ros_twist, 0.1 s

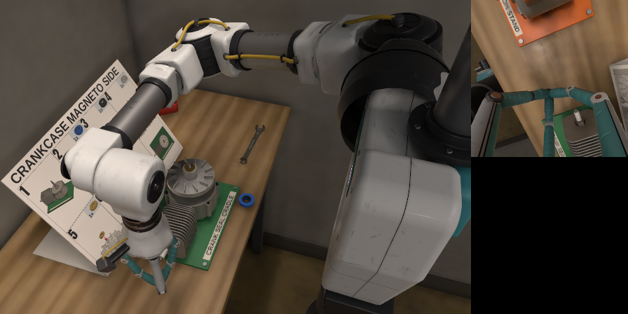R 341 35 95, 1 0 -100, 65 -76 0, 1, tips 0 -7 198, 6 3 198, -5 3 199. Base. Camera 81 346 815, 23 -67 -71, -94 -33 0

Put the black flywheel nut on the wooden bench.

twist: {linear: {x: 0.001, y: -0.001, z: -0.145}, angular: {x: 0.00, y: 0.00, z: 0.00}}
gripper: {position: 0.000}
thumb: {thumb_x: 0.000, thumb_y: 0.000, thumb_z: 0.000}
index: {index_x: 0.000, index_y: 0.000, index_z: 0.000}
middle: {middle_x: 0.000, middle_y: 0.000, middle_z: 0.000}
cmd_vel: {linear: {x: 0.000, y: 0.000}, angular: {z: 0.00}}
